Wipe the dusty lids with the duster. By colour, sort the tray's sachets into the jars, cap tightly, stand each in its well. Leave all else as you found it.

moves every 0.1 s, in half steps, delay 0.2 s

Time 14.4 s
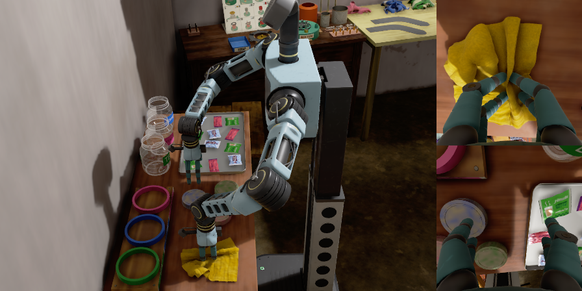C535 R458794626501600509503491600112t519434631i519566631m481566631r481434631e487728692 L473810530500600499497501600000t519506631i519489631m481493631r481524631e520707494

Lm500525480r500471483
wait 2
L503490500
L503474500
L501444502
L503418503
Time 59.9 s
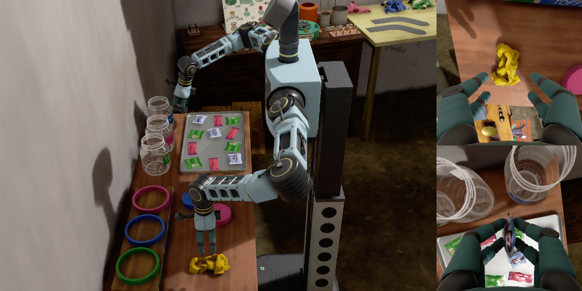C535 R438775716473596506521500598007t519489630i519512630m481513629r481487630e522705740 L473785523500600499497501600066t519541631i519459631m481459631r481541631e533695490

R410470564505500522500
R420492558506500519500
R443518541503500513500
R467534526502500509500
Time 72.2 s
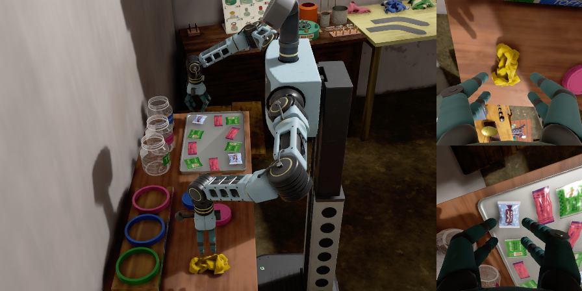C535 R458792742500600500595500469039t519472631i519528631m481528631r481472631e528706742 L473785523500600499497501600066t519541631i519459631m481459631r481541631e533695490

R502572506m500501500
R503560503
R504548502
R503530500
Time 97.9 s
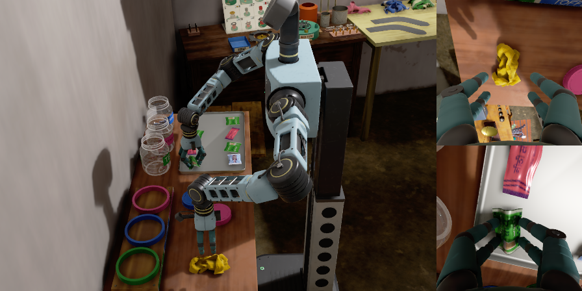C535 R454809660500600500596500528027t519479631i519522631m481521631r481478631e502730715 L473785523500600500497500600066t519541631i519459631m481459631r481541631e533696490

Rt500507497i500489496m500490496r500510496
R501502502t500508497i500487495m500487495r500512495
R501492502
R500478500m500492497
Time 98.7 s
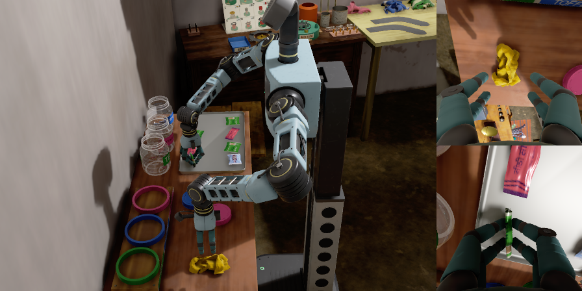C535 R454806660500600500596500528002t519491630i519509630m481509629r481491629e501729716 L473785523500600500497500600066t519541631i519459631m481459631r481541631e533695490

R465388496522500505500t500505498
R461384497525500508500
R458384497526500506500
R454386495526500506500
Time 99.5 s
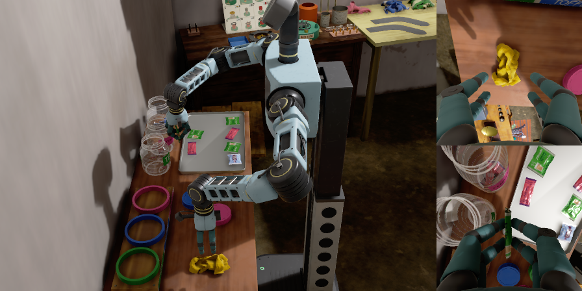C535 R441770659493597524596500528002t519491630i519509630m481509630r481491629e488717709 L473785523500600500497500600066t519541631i519459631m481459631r481541631e533695490

R398496492523500509500
R414512495519500507500
R442526497512500505500
R469538500507498505500
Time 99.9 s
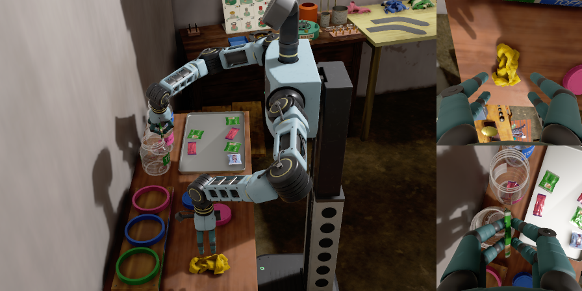C535 R424765658490592538596499527002t519491630i519509630m481509630r481491629e480711695 L473785523500600499497501600066t519541631i519459631m481459631r481541631e533695490

R487538503
R498532504
R500518503
hold
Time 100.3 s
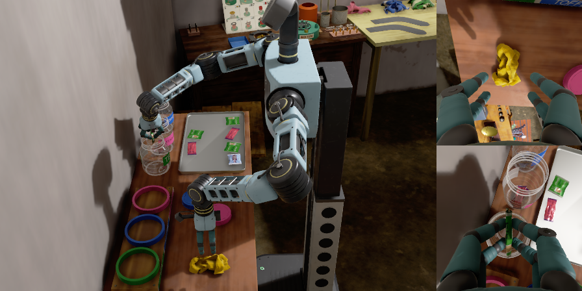C535 R415770658488589544596499528002t519491630i519509630m481509630r481491629e478712685 L473785523500600500497500600066t519541631i519459631m481459631r481541631e533695490

hold
hold
hold
hold
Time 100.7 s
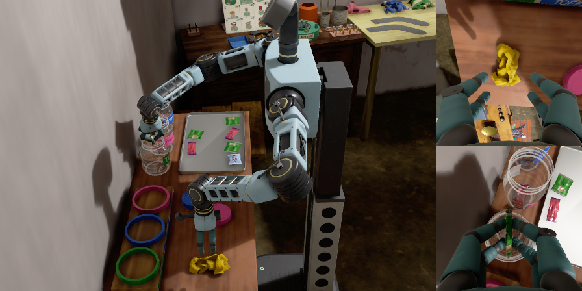C535 R415772658487589543596500528002t519491630i519509630m481509630r481491629e478712685 L473785523500600500496500600066t519541631i519459631m481459631r481541631e533695490

Rt500500499i500498499m500498499r500502499
Rt500492501i500507501m500508501r500493501
Rt500486502i500514502m500514502r500486502
Rt500486501i500515501m500515501r500486501
Rt500490500i500512500m500512500r500488501
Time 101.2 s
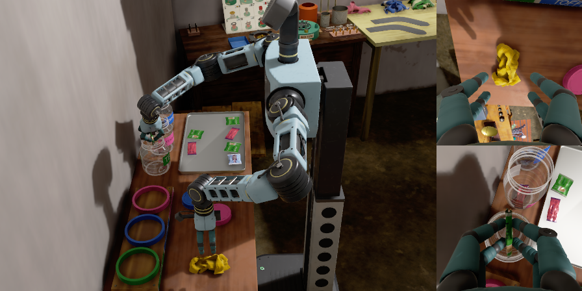C535 R415772658487589543596500528009t519486630i519512630m481513630r481487630e478712685 L473785523500600500497500600066t519541631i519459631m481459631r481541631e533695490

Rt500497500i500505500m500505500r500495500
Rm500501500r500499500
R504498502
R505484503i500499500
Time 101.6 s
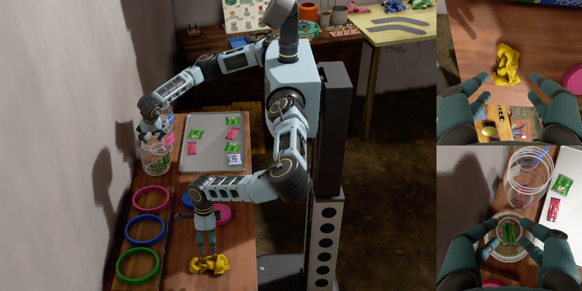C535 R415772658487589543596500528034t519475631i519525631m481525631r481475631e478712685 L473785523500600500497500600066t519541631i519459631m481459631r481541631e533695490

R509470508499502498500
R527458522493504498500
R548458538487508498500
R576472558480510496500
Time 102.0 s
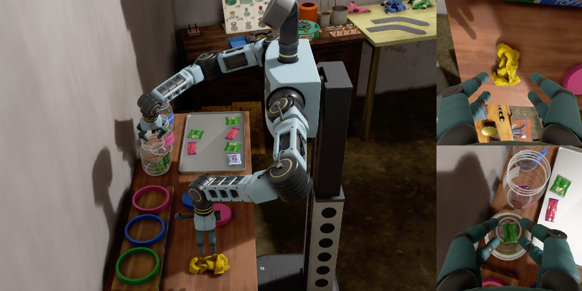C535 R416769658488589543596500528032t519476631i519524631m481524631r481476631e478712686 L473785523500600500497500600066t519541631i519459631m481459631r481541631e533695490

R595490574474514494500
R603516580469516492500
R598542577469516492500
R588570569469516492500
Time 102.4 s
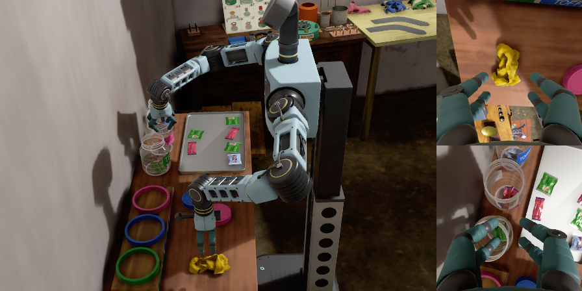C535 R428765667492594532598501522032t519476631i519524631m481524631r481476631e483712703 L473785523500600500497500600066t519541631i519459631m481459631r481541631e533695490

R579590561468516493500
R574600555468516493500
R568600552470516496500
R556582541476512497500
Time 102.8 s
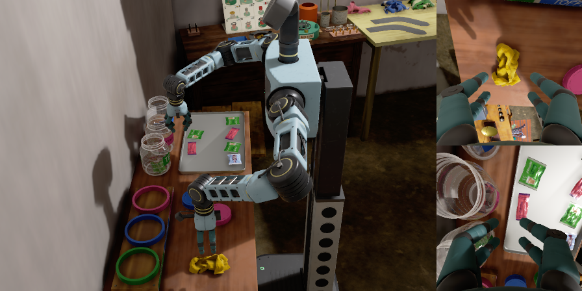C535 R443778678497599515599501513032t519476631i519524631m481524631r481476631e498716722 L473785523500600500496500600066t519541631i519459631m481459631r481541631e533695490

R540558531483508499500
R523532517490504498500
R512514508
hold
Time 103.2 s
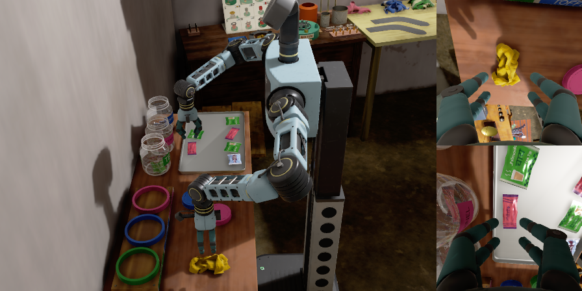C535 R452791685500600501600500506032t519476631i519524631m481524631r481476631e510718730 L473785523500600500496500600066t519541631i519459631m481459631r481541631e533695490

R503500500
hold
hold
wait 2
R500500500
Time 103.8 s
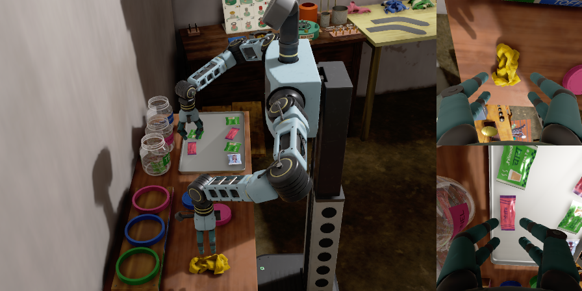C535 R452792685500600500600500505032t519476631i519524631m481524631r481476631e511718731 L473785523500600500497500600066t519541631i519459631m481459631r481541631e533695490

R500500497
hold
hold
R501498502
hold
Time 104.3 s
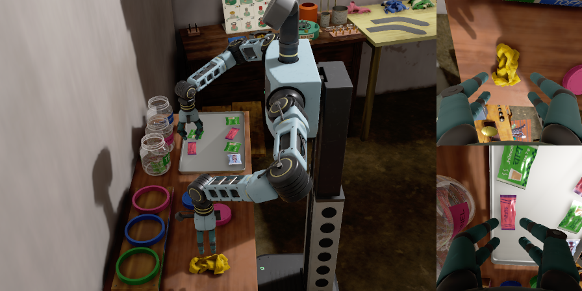C535 R452792685500600500600500505032t519476631i519524631m481524631r481476631e511718730 L473785523500600500497500600066t519541631i519459631m481459631r481541631e533695490

hold
R502528509498502501500t500501500m500499500r500501500
R502556511
R502574514
R502574511500502500500
R502562506
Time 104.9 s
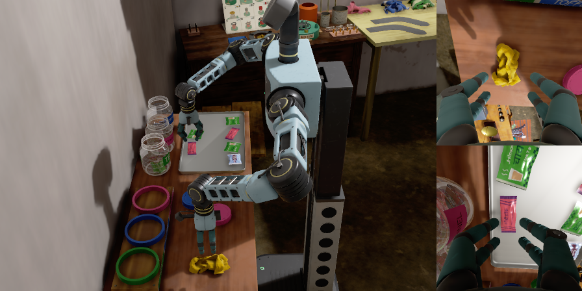C535 R452796686500600500600500505032t519476631i519524631m481524631r481476631e511720730 L473785523500600500497500600066t519541631i519459631m481459631r481541631e533695490

R503548503
R503528500
hold
hold
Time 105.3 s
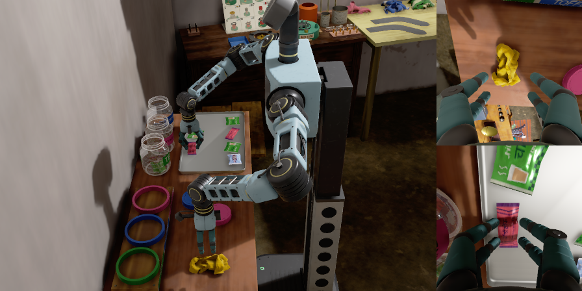C535 R452808687501600500600499504031t519477631i519524631m481524631r481476631e510724727 L473785523500600499497500600066t519541631i519459631m481459631r481541631e533695490

hold
Rt500512500i500488500m500488500r500511500
hold
Rt500512500i500488500m500488500r500512500
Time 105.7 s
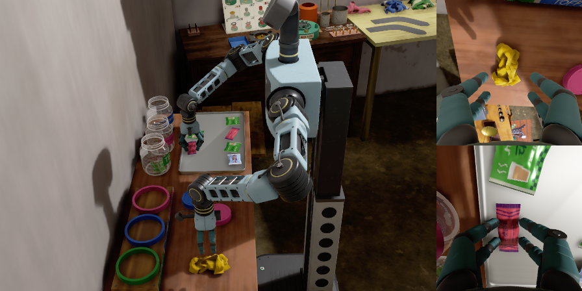C535 R452809687500600500600500504031t519477631i519524631m481523631r481476631e510724727 L473785523500600500496500600066t519541631i519459631m481459631r481541631e533695490

Rt500504498i500494498m500494498r500506498
Rt500507497i500489496m500489496r500510496
Rt500510496i500484494m500484494r500515494
R501498502
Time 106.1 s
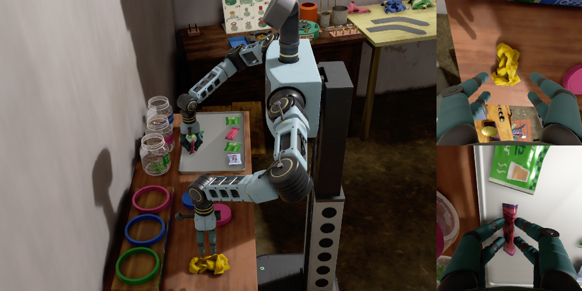C535 R452809687500600500600500504012t519487631i519515632m481515632r481485631e510724727 L473785523500600500497500600066t519541631i519459631m481459631r481541631e533696490

R503488500m500489496
R501468502501500502500
R497444503504500502500
R490422503508500501500m500490496
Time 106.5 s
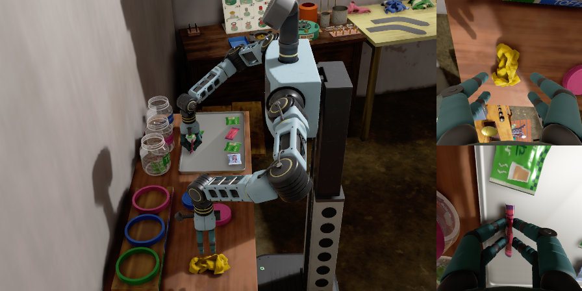C535 R452809687500600500600500504004t519490630i519510630m481509630r481489630e510724727 L473785523500600500497500600066t519541631i519459631m481459631r481541631e533696490

R481404503516500500500
R477392504520500499500
R471384503524500500500
R470382505526500499500
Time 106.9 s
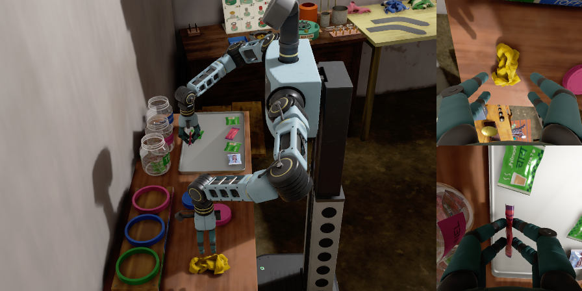C535 R450797688499600504600501504004t519490630i519510630m481509630r481489630e510720729 L473785523500600499497501600066t519541631i519459631m481459631r481541631e533695490

R466382506527500501500
R457394508527500501500
R441414511527500501500
R422440514528500499500
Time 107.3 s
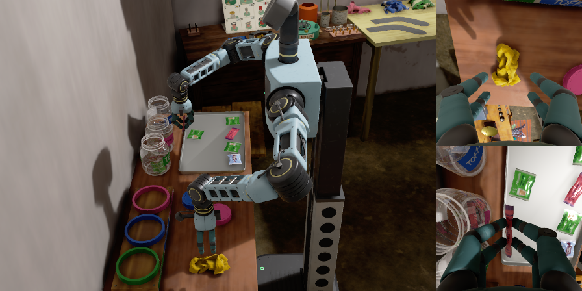C535 R445777689499598519600500504004t519490630i519510630m481509630r481489630e504715727 L473785523500600499497501600066t519541631i519459631m481459631r481541631e533695490

R402464518527500501500
R396486520527500501500
R403502519524500503500
R428518514518500503500
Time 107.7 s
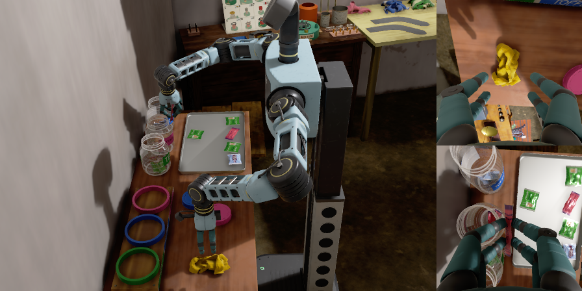C535 R429765692499593536600499504004t519490630i519510630m481509630r481489630e491711715 L473785523500600499497501600066t519541631i519459631m481459631r481541631e533695490

R455532509511498504500
R480538507
R494536505503498503500
R500526503
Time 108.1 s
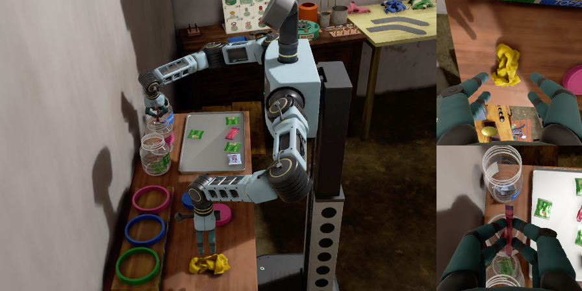C535 R418767694499590544600499503004t519490630i519510630m481509630r481489630e485711707 L473785523500600500497500600066t519541631i519459631m481459631r481541631e533695490

hold
hold
hold
hold
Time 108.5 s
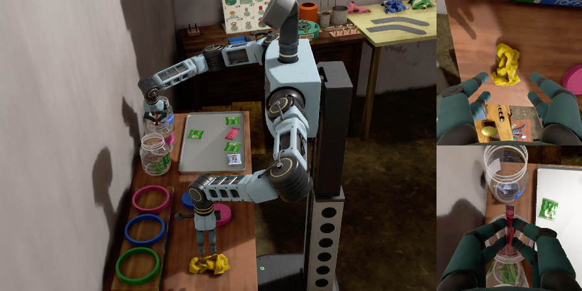C535 R417772694498589545600500504004t519490630i519510630m481509630r481489630e485713705 L473785523500600500497500600066t519541631i519459631m481459631r481541631e533695490

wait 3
R504498502
hold
hold
R503500503
hold
hold
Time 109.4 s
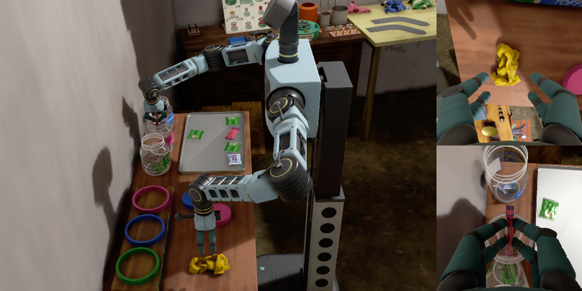C535 R417772694498589545600500504004t519490630i519510630m481509630r481489630e485713706 L473785523500600500497500600066t519541631i519459631m481459631r481541631e533695490

hold
Rt500503498i500495497m500496497r500506497
Rt500495500i500504500m500505500r500497500
Rt500490501i500511501m500511501r500491501
Rt500490501i500511502m500512502r500491501
Rt500492500i500510501m500510501r500492500
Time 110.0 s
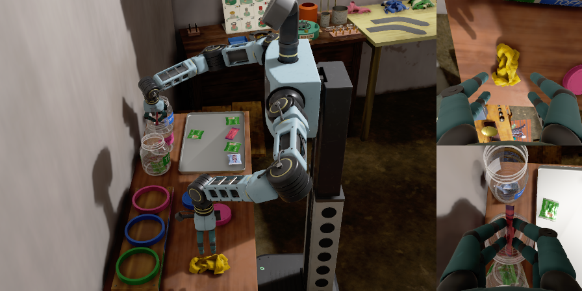C535 R417772694498589545600500504007t519488630i519511630m481511630r481487630e485713706 L473785523500600500497500600066t519541631i519459631m481459631r481541631e533695490

Rt500496500i500504500m500505500r500496500
Rt500499500i500501500m500501500r500499500
R504496502t500501500
R504486502
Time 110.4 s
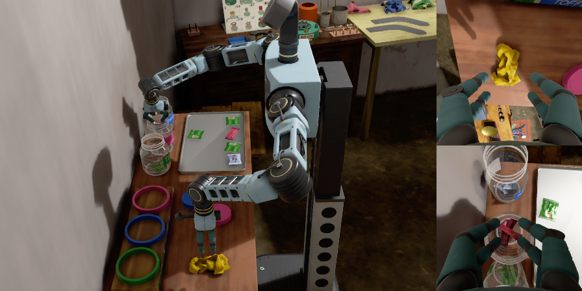C535 R417772694498589545600500504029t519477631i519522631m481522631r481478631e485713706 L473785523500600500497500600066t519541631i519459631m481459631r481541631e533695490

R508472503
R526462506497504500500
R549458511492508499500
R577474519487512500500
